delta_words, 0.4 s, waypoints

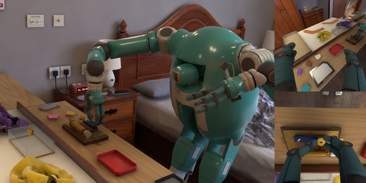R -147 567 1294, 0 100 -1, 67 -1 -74, 13, tips 0 -15 144, 12 15 146, -12 16 146. L 194 323 932, -91 41 -8, -1 17 99, 126, tips 0 75 145, 12 -74 147, -12 -74 147. Base. Camera 630, 2 31 95, 100 -7 0

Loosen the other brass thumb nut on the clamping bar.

R up 1 near 1 ccw 55 close 13t500528484i500476488m500476489 L right 0 B500500500
